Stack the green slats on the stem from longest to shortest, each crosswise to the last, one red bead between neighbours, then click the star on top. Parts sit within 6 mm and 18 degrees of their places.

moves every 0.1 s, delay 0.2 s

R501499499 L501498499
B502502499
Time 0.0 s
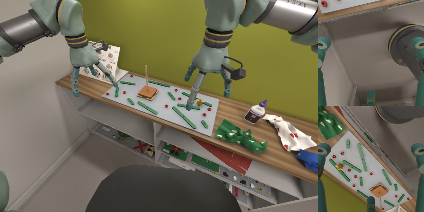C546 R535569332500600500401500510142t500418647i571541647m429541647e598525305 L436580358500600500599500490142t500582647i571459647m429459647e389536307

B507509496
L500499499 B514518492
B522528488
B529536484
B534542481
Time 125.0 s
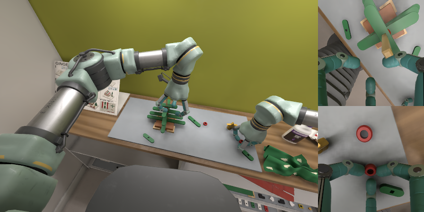C546 R595641324500600500535500406020t500480632i515509633m486508632e635557271 L512604339488599494531509595041t500529632i524485632m476485632e452551331

R498466500500481500500 L418511487501531493500
R488458503500471499500 L420509495501531494500
R475452507500463499500 L427506497501530494500
R457451513500458500500 L443504494500525495500
R443453518500456500500e471468542 L460502492500519496500
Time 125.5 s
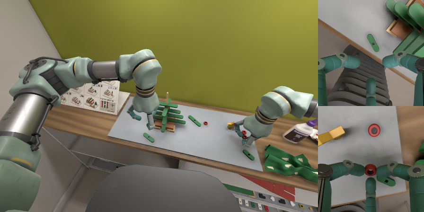C546 R594630324500600500554500416018t500481633i514510633m488507631e636552270 L485606331496600500565503576042t500529632i524485632m475485632e421554327

R434456521500455500500 L477501493500512498500
R429457523500455500500 L489499495500506499500
R427459523500455500500
R427459523500456500500i498496498
R427459522500456500500
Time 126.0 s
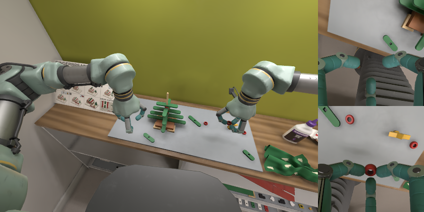C546 R572613332500600500592500460018t500481633i514510633m488507631e626540285 L472608329500600500580500560042t500529632i524485632m475485632e403554320

R427459523500457500500
R426458523500461500500
R426459523500468500500 L500499499
R426459523500479501500
R427460523
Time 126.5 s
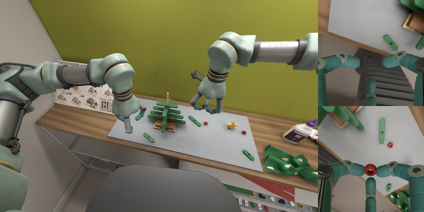C546 R544597341501600500599499515018t500480633i514510633m488507631e605529301 L472608328500600500580500560042t500529632i524485632m475485632e403554319

R431463521500495501500
R438468518
R454480513
R470491508501500500500
R485499504
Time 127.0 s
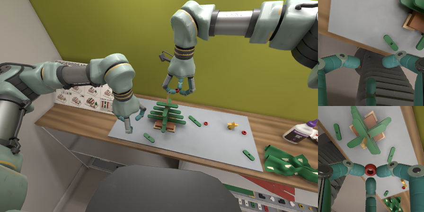C546 R518583350500600499596500529018t500480633i514510633m488507631e578520310 L472608328500600500580500560042t500529632i524485632m475485632e403554319

hold
hold
hold
hold
hold
hold
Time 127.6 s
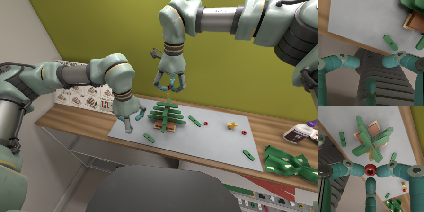C546 R512583352500600500596500529018t500480633i514510633m488507631e570520312 L472608328500600500580500560042t500529632i524485632m475485632e403554319

R503499498 L502499499
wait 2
Ri499496499
hold
L501498498
hold
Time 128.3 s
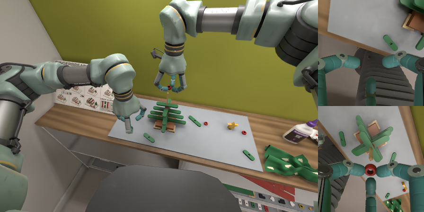C546 R512583352500600500596500529018t500480633i514509633m488507631e571520312 L473608328500600500580500560042t500529632i524485632m475485632e403554319

R501500499
R501504499
R500508500
R500512500
R499513500
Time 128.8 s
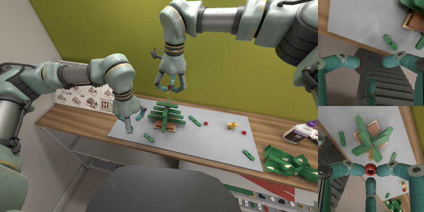C546 R512583352500600500596500529018t500480633i515509633m488507631e571520312 L473608328500600500580500560042t500529632i524485632m475485632e404554319

R500513500
R500511499
R501509499
R501507499
R501505499
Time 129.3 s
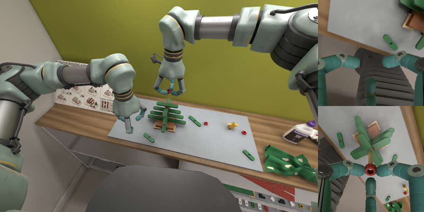C546 R512588352500600500596500529018t500480633i515509633m488507631e571523313 L473608328500600500580500560042t500529632i524485632m475485632e404554319

hold
hold
hold
hold
R501502498
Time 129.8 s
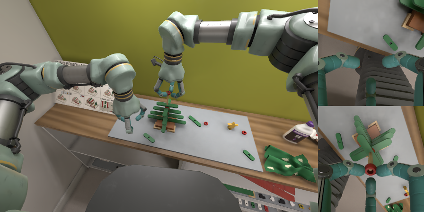C546 R512590352500600500596500529018t500480633i515509633m488507631e571524314 L473608328500600500580500560042t500529632i524485632m475485632e404554319

R501507498
R501517498
R501525499
R501532499
R501533499
R501528498
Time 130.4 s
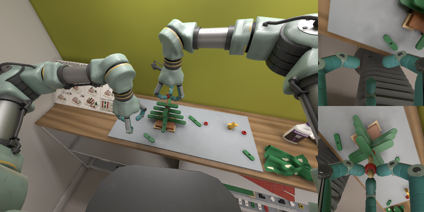C546 R512596352500600500596500529018t500480633i515509633m488507631e571527315 L473608328500600500580500560042t500529632i524485632m475485632e404554319

R501520498
R501511499 L501499499
hold
hold
hold
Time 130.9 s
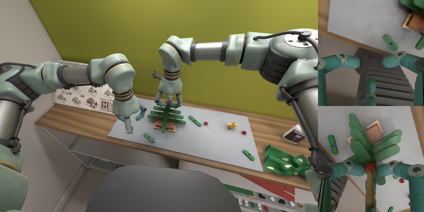C546 R512605352500600500596500529018t500480633i515509633m488507631e571533316 L473608328500600500580500560042t500529632i524485632m475485632e404554319

hold
R500500498t500501499i498498499 Lt500499500m501501500
Rt500500501i499500500
Rt500498500i501501500m499501500
R501499498t500497500i503501500m497502500
R504495496t500496500i504502500m496502500
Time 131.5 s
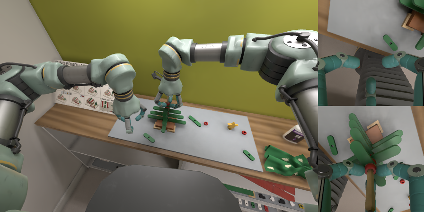C546 R512606352500600500596500529018t500480633i515509633m488507631e571534316 L473608328500600500580500560041t500528632i524485632m475486632e404554319

R509490493500499500500t500493500i508504500m491505501
R519483487500497500500t500496500m492505501
R531480482500494500500i504502499 L502498499
R548487482500491500500 L507498501
R562498484500488500500 L515497503
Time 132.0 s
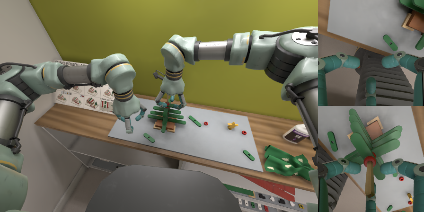C546 R515603350500600500595500531035t500473633i523513633m479512632e574532315 L473608328500600500580500560040t500528632i524485632m476486632e404554319

R571509488500487500500 L530496508
R575515491500486500500m499501500 L545495510
R575518492500486500500 L561496506
R576519492500487500500 L572497498
R575519492500488500500 L579498490e578504520
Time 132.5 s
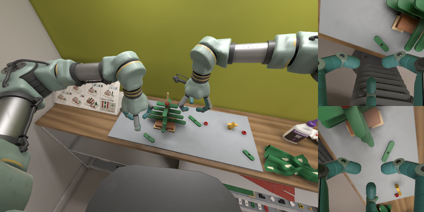C546 R539604345500600500589500545037t500473633i523513632m477513632e594530308 L482607331500600500580500560040t500528632i524485632m476486632e410554323

R575519492500490500500 L581498484e582506515
R575518492 L582500482
R575518493 L582502484
R574519492 L580507494
R574520493 L577512506
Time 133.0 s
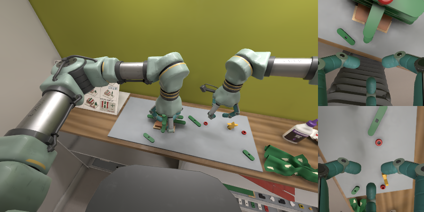C546 R567612343499600500582500557038t500473633i523513632m477514632e614534296 L512607328499600500580500560040t500528632i524485632m476486632e439555331

R573522493 L568519524
R570525493 L557525540
R558531494 L544531554
R543535495 L534537560
R525533497500499499500 L523542553
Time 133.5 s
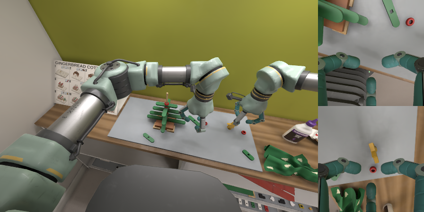C546 R596621341499600500582500558038t500473633i523513632m477514632e627540282 L539614334499600499580501560040t500528632i524485632m476486632e467556329

R512526497 L514545541
R504515498 L507540525
L502531513
L500518505
R499499499 L498509501
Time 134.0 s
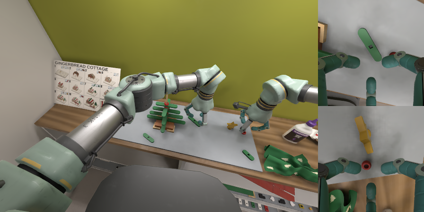C546 R604632340500600500581500558038t500473633i523513632m477514632e630547279 L548630351499600499580501560040t500528632i524485632m476486632e483564323

hold
hold
hold
hold
hold
hold
